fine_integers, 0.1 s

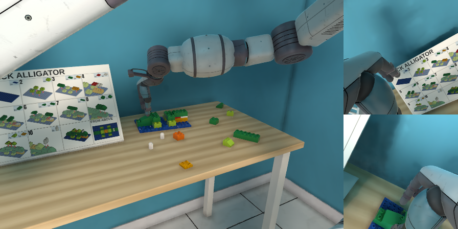R 769 5 821, 4 -1 -100, 97 -23 4, 29, tips 21 24 153, 22 93 155, 8 54 93. L 637 451 1133, 0 0 -100, -100 0 0, 119, tips 21 14 152, 30 -130 154, 6 -130 154. Base. Camera -151 461 1199, 78 -50 -37, -53 -85 1
76862,498,82138,24405,19290,442,2854,2121,2443,15272,2229,9271,15487,803,5403,9295,63672,45065,113345,-22211,22205,-26,11900,2140,1351,15194,2994,-12960,15360,581,-13011,15448,0,0,0

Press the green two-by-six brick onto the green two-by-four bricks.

76837,502,82054,24390,19321,429,3027,2135,2348,15273,2193,9442,15540,798,5399,9302,63668,45072,113275,-22215,22209,-18,11900,2136,1350,15194,2995,-12959,15360,581,-13010,15448,3,-9,2
